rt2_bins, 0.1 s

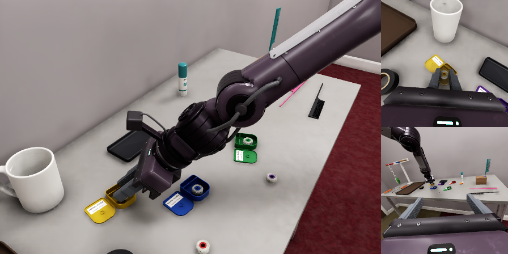R 327 -64 218, 39 91 -13, 91 -41 -12, 110. L 423 669 31, 18 67 -72, 96 -26 0, 21. Camera -5 635 477, 79 -17 -59, -20 -98 1

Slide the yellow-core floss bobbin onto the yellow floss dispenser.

0 128 128 128 128 128 128 0 128 128 127 128 128 128 213
